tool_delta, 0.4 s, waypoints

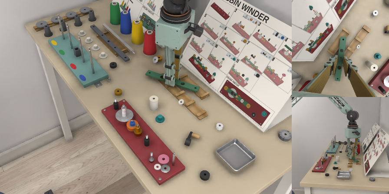R 84 745 840, 1 100 0, -46 0 -89, 24. Camera 1602, -1 71 70, 100 1 0

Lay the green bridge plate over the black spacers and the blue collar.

R495547457500500511492
